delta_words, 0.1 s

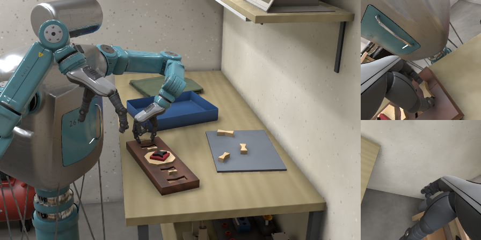R -181 434 1034, 0 100 0, 91 0 -41, 96, tips 15 -12 123, 21 106 124, 4 106 125. L -123 725 1569, -1 100 -3, 92 2 38, 21, tips 16 -22 124, 15 -71 125, 6 -45 63. Base. Camera 1588, 0 38 92, 100 -1 0

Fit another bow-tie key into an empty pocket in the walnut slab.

R right 1 tipaway 0 L down 10 away 1 tipleft 1 close 15t502469490i505531489m500500500
